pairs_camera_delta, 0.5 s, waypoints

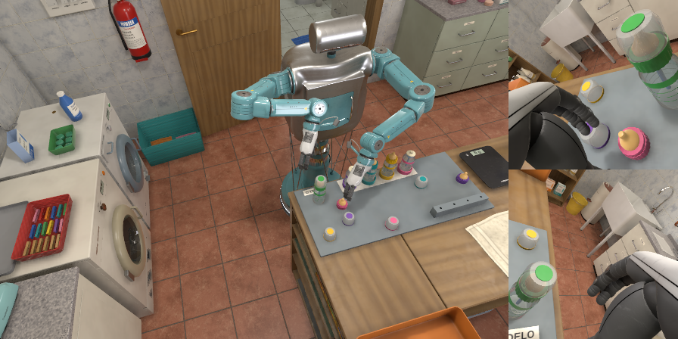R 222 -35 1302, 10 63 77, -46 71 -53, 59, tips 15 10 124, 21 84 125, 4 83 125. L 399 86 1310, 9 63 77, 52 -69 50, 58, tips 15 -11 124, 21 -83 125, 4 -83 125. Base. Camera 2063, -9 -64 -76

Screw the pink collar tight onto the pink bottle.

R: position x=+0 y=+0 z=+1 rotation rx=+0.1 ry=-0.1 rz=+0.1 thumb thumb_x=+0 thumb_y=+0 thumb_z=+0 index index_x=+0 index_y=+0 index_z=+0 middle middle_x=+0 middle_y=+1 middle_z=+0 | L: position x=-26 y=+26 z=+20 rotation rx=-0.5 ry=-1.0 rz=-1.1 grip=+1 thumb thumb_x=+0 thumb_y=+0 thumb_z=+0 index index_x=+0 index_y=+0 index_z=+0 middle middle_x=+0 middle_y=-1 middle_z=+0 | base forward=+0 left=+0 turn_left=+0.0
